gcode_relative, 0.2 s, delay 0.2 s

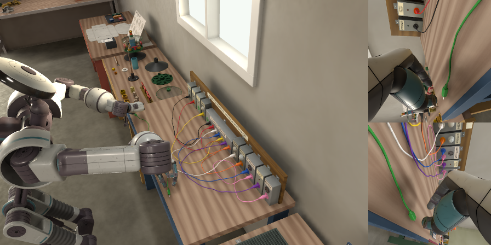R 583 -204 56, -14 -77 -62, 98 -21 3, 9, tips 22 37 153, 24 80 155, 9 54 93. L 573 501 54, -6 77 -63, -99 -10 -3, 10, tips 21 -36 153, 23 -80 155, 9 -54 93. Base. Camera 375 -1187 1194, 24 76 -61, 93 -35 -7

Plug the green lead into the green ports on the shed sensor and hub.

T1 G91 G1 X0.0 Y0.0 Z0.0 A0.0 B0.0 C0.0 S9.3
T2 G91 G1 X0.0 Y0.0 Z0.0 A0.0 B-0.1 C0.2 S10.1
